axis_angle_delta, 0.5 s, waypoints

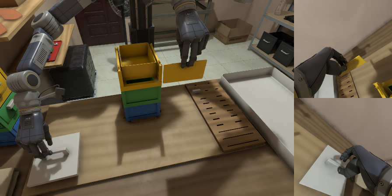R 637 -464 112, 9 0 -100, 100 4 9, 26, tips 15 26 124, 23 67 125, 6 67 125, -10 41 66, -22 39 60. L 581 27 353, 12 5 -99, -99 0 -12, 0, tips 15 -40 124, 25 -53 125, 7 -53 125, -11 -43 56, -22 -42 51. Base. Camera 980 -164 627, -70 12 -70, 19 98 -2

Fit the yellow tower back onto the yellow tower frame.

right position: 0.0 0.0 0.0; gripper: 2.7; thumb: 0.0 -0.1 0.0; index: 0.0 0.1 0.0; middle: -0.1 0.0 0.0; ring: 0.0 0.0 -0.1; little: 0.0 0.0 0.0
left position: -7.1 -12.2 7.4; rotation: 0.95 0.08 -0.29 1.7; gripper: 0.0; thumb: 0.3 -1.8 -0.7; index: -0.3 0.9 -0.3; middle: -0.2 0.9 -0.4; ring: 0.0 0.0 0.0; little: 0.0 0.0 0.0
base: 0.0 0.0 0.0
